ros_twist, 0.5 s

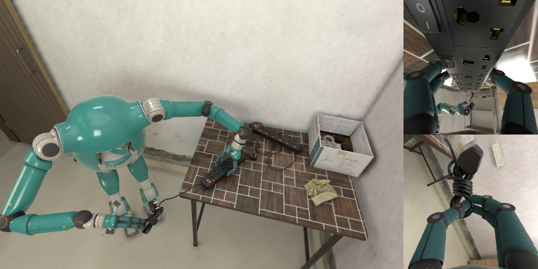R 503 -13 88, 53 84 -11, 34 -9 94, 0, tips 0 -9 144, 12 8 144, -12 9 145. L 402 468 22, 9 -53 -84, 98 17 -1, 62, tips 0 37 145, 12 -42 146, -12 -41 147. Camera 977 -9 972, -63 37 -68, 51 86 0

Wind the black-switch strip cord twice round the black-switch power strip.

right_twist: {linear: {x: -0.016, y: -0.101, z: -0.050}, angular: {x: -0.24, y: -0.11, z: -0.09}}
right_gripper: {position: 0.000}
right_thumb: {thumb_x: 0.000, thumb_y: 0.000, thumb_z: 0.000}
right_index: {index_x: 0.000, index_y: 0.000, index_z: 0.000}
right_middle: {middle_x: 0.000, middle_y: 0.000, middle_z: 0.000}
left_twist: {linear: {x: 0.000, y: 0.000, z: 0.000}, angular: {x: 0.00, y: 0.00, z: 0.00}}
left_gripper: {position: 0.047}
left_thumb: {thumb_x: 0.000, thumb_y: 0.000, thumb_z: 0.000}
left_index: {index_x: 0.000, index_y: 0.000, index_z: 0.000}
left_middle: {middle_x: 0.000, middle_y: 0.000, middle_z: 0.000}
